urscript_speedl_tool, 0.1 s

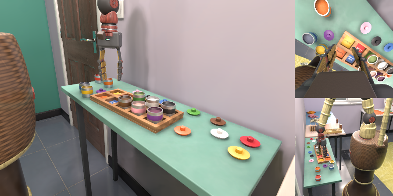R -151 176 733, 0 100 -1, 99 -1 -13, 58. Camera 275, 1 35 94, 100 -4 0

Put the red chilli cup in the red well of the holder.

speedl(in_tool([0.193, -0.131, 0.004, 0.00, 0.00, 0.00]), a=5)
rq_move(143)
